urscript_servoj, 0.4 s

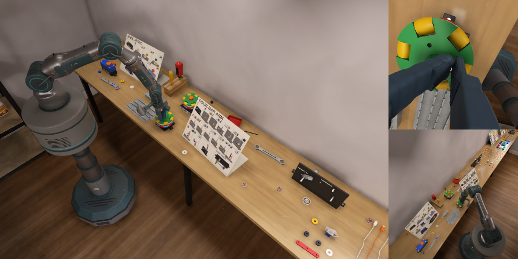R joints 88 65 91 4 21 -129, 54 -578 907, 3 -3 -100, -61 79 -4, 3. Torso joints 427. Base. Camera -1183 -638 2235, 64 -8 -77, -14 -99 -1
servoj([1.5357, 1.1431, 1.5965, 0.0689, 0.3665, -2.2547])
rq_move(246)
set_torso([0.427])
set_base([0.000, 0.000, 0.0000])

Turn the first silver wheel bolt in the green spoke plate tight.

servoj([1.5361, 1.1306, 1.6453, 0.1037, 0.3210, -2.2880])
rq_move(236)
set_base([0.000, 0.000, 0.0022])
